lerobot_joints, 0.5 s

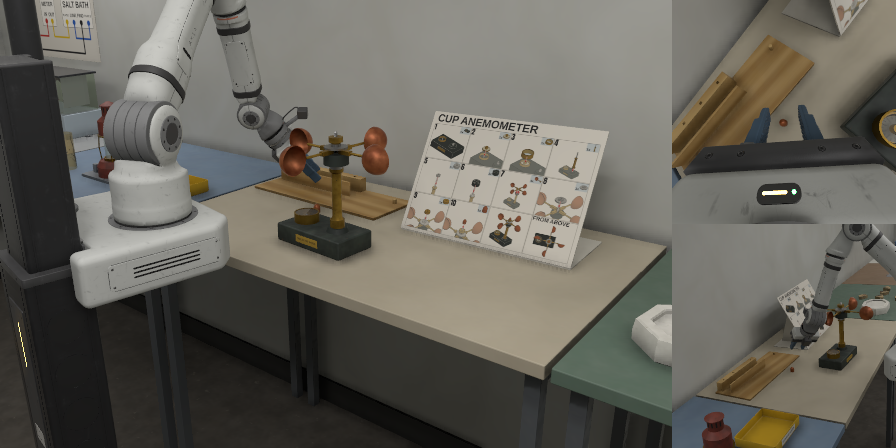R joints -31 38 123 -105 32 -11, 570 170 116, 62 -23 -75, -55 -81 -21, 40. Torso joints 606. Base. Camera -444 -1187 594, 58 74 -34, 78 -63 -2
{"j1.pos": -30.8, "j2.pos": 37.5, "j3.pos": 122.9, "j4.pos": -104.9, "j5.pos": 32.2, "j6.pos": -11.0, "grip.pos": 36, "t1.pos": 606.2, "forward.pos": 0.0, "left.pos": 0.0, "turn_left.pos": 0.0}

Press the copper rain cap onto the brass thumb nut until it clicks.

{"j1.pos": -29.7, "j2.pos": 44.4, "j3.pos": 119.8, "j4.pos": -121.7, "j5.pos": 28.0, "j6.pos": -22.0, "grip.pos": 36, "t1.pos": 606.2, "forward.pos": 0.1, "left.pos": 0.0, "turn_left.pos": 0.0}
